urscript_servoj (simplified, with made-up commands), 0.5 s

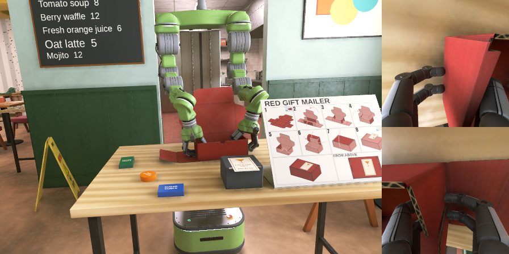R joints -8 -13 71 28 51 -117 137, 455 -88 4, -19 18 -96, -1 -98 -19, 0, tips 19 -8 128, 18 4 128, -18 9 130, -18 -6 130. L joints -3 -23 71 43 52 -116 134, 452 120 12, -6 -23 -97, 4 -97 23, 7, tips 18 15 127, 18 -8 127, -18 -8 128, -18 16 126. Torso joints 720. Base. Camera 1499 -174 368, -97 6 -22, 7 100 -4
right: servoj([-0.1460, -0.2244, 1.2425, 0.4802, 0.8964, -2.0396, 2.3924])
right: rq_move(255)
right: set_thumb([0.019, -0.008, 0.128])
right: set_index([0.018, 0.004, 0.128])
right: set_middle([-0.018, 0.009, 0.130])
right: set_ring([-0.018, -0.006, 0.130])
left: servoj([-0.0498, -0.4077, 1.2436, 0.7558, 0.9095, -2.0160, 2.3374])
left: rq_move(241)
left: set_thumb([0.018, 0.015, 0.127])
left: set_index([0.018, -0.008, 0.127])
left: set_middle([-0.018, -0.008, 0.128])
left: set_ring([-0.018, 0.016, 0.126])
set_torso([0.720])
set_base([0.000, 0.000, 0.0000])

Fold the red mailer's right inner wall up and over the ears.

right: servoj([-0.1385, -0.2035, 1.2138, 0.4612, 0.9109, -2.0315, 2.3784])
right: set_thumb([0.019, 0.004, 0.120])
right: set_index([0.018, -0.014, 0.116])
right: set_middle([-0.018, -0.012, 0.115])
right: set_ring([-0.018, 0.013, 0.115])
left: servoj([-0.0474, -0.4013, 1.2365, 0.7517, 0.9073, -2.0100, 2.3317])
left: rq_move(255)
left: set_thumb([0.018, 0.010, 0.125])
left: set_index([0.018, 0.005, 0.119])
left: set_middle([-0.018, 0.006, 0.119])
left: set_ring([-0.018, 0.005, 0.121])
set_base([0.000, 0.000, -0.0003])
